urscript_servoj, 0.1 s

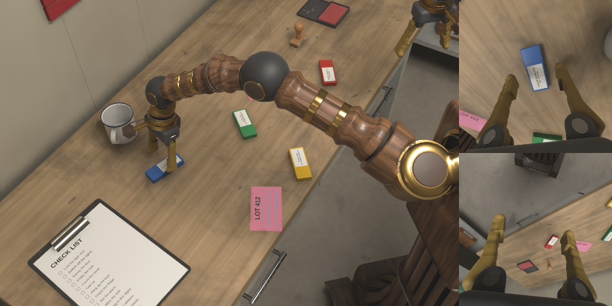R joints 119 6 79 86 119 85 -105, 429 35 242, 0 0 -100, 0 100 0, 100. L joints 123 43 -26 59 -9 -51 -105, 389 701 55, -9 15 -98, 88 48 0, 68. Torso joints 328. Camera -432 639 1077, 61 -8 -79, -19 -98 -5
servoj([2.0766, 0.1118, 1.3720, 1.4940, 2.0683, 1.4858, -1.8313]) # right
rq_move(0) # right
servoj([2.1473, 0.7587, -0.4544, 1.0277, -0.1545, -0.8870, -1.8296]) # left
rq_move(82) # left
set_torso([0.328])

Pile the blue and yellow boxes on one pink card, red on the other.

servoj([2.0798, 0.7740, -0.4161, 1.0113, -0.1454, -0.8501, -1.8268]) # left
